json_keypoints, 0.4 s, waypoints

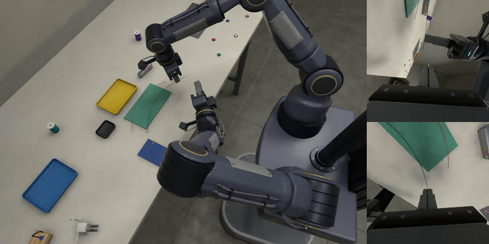R 545 -160 882, -17 -14 -98, 66 -75 -1, 1. L 446 -129 913, 46 -89 -2, 29 13 95, 2. Camera 282 408 1619, 21 -46 -87, -95 -31 -6
{"right": {"points": [564.5, -144.0, 999.4, 537.6, -152.6, 882.3, 551.4, -168.4, 882.2]}, "left": {"points": [391.2, -22.1, 916.0, 449.5, -127.3, 923.9, 443.1, -130.1, 903.1]}}

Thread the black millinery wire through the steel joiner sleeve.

{"right": {"points": [543.8, -142.1, 1011.3, 505.1, -157.9, 898.2, 519.9, -176.5, 898.2]}, "left": {"points": [380.5, -81.2, 916.6, 439.3, -186.1, 925.9, 432.0, -189.3, 902.1]}}
